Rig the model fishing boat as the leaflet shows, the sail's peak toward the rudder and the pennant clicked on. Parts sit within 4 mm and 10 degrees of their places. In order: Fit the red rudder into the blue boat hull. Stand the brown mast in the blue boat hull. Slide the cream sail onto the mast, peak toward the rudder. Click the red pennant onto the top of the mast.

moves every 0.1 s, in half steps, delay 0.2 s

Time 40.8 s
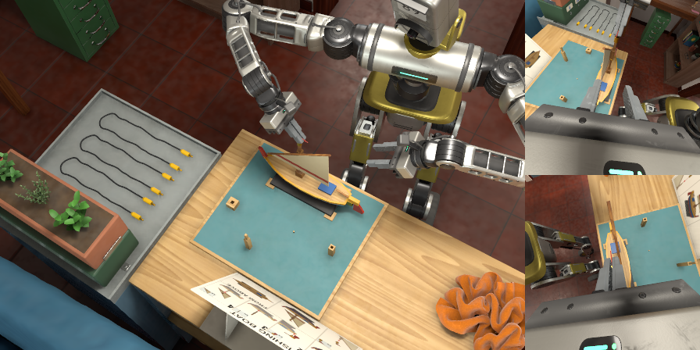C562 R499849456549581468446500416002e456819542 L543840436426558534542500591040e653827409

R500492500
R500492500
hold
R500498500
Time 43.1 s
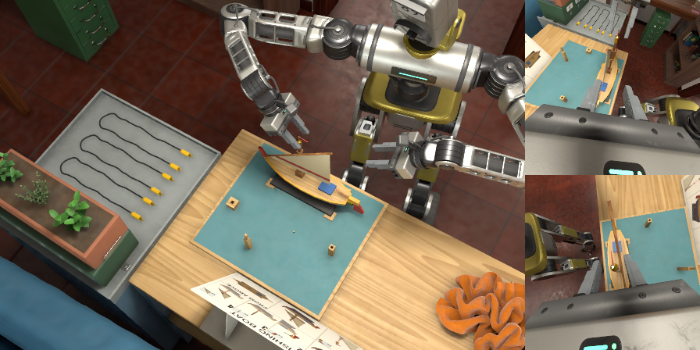C562 R499849456551582473453500412040e455820539 L543840436426558534542500591040e653827408

R494494503
R489486506
R478470512
R465456517500500500540
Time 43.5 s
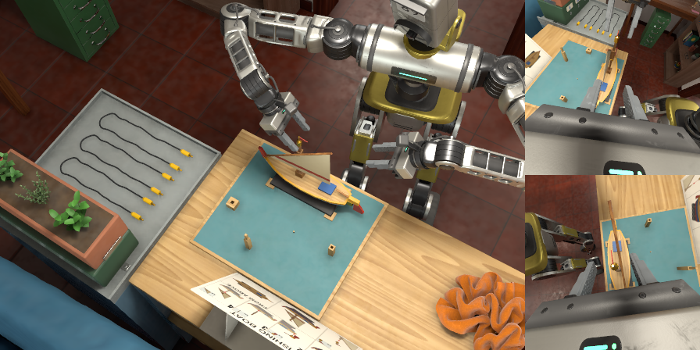C562 R498847456550582473453500412060e455820540 L543840436426558534542500591040e653827408

R450458519500504500540
R438470519500510500520
R443482515500512500500
R455492510500508500500
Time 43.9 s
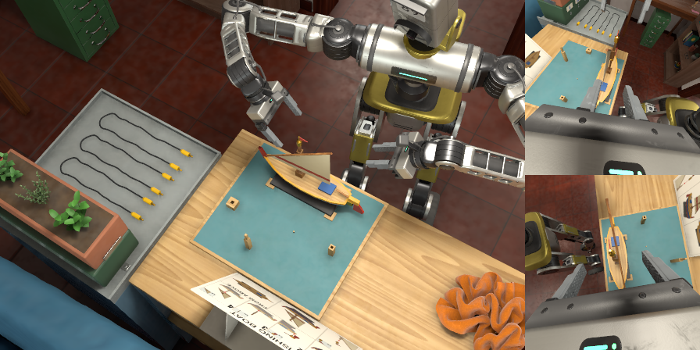C562 R489840460550582472451500413110e456819542 L543840436426558534542500591040e653827408

R473498505501506501500
R485500502
R493500502500502500500
hold
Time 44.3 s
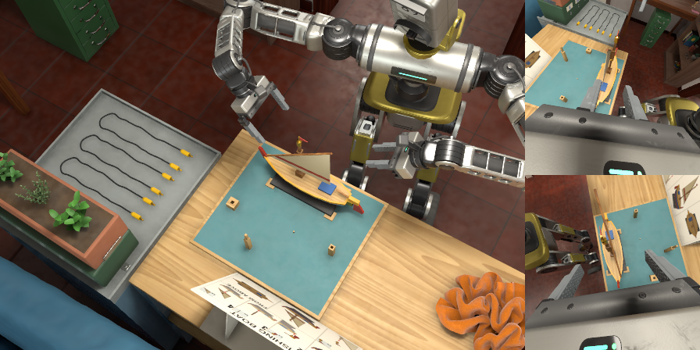C562 R480838462548582469445500416110e457818546 L543840436426558534542500591040e653827408

hold
hold
hold
hold
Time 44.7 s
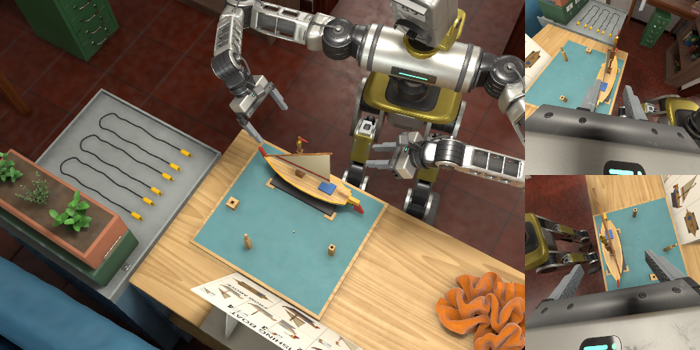C562 R480838462548582469445500416110e457818547 L543840436426558534542500591040e653827408

hold
hold
hold
hold
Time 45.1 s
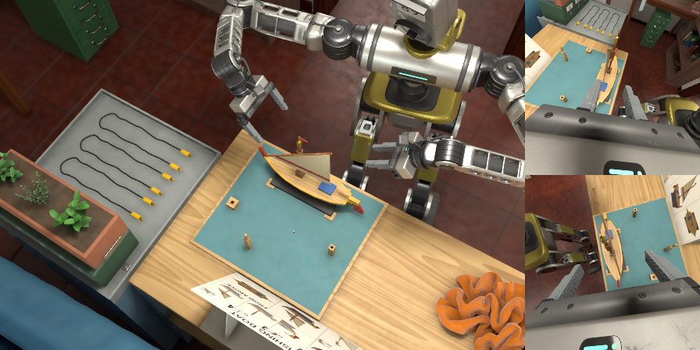C562 R480838462548582469445500416110e457818547 L543840436426558534542500591040e653827408

hold
hold
hold
hold
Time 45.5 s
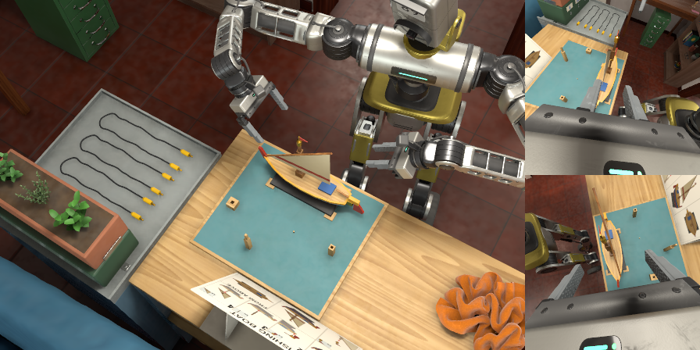C562 R480838462548582469445500416110e457818547 L543840436426558534542500591040e653827408

done
